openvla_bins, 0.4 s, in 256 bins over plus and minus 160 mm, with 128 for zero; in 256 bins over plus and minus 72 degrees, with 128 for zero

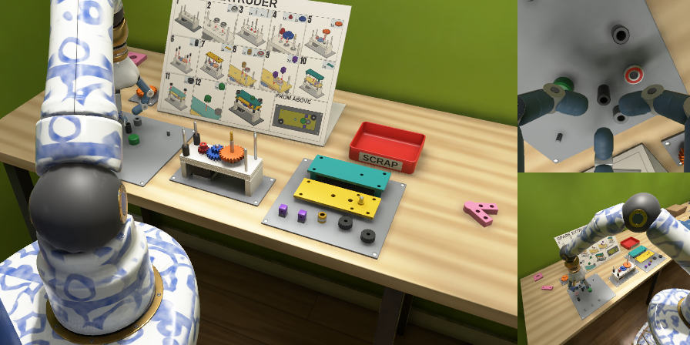R -298 -124 1224, 1 78 63, -2 -63 78, 31, tips 0 -24 132, 20 11 132, -21 12 132. Base. Camera 694, -1 -79 -62

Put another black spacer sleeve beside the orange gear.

127 133 133 128 128 128 43 128 132 128 125 126 128 131 126 128 128 128 128
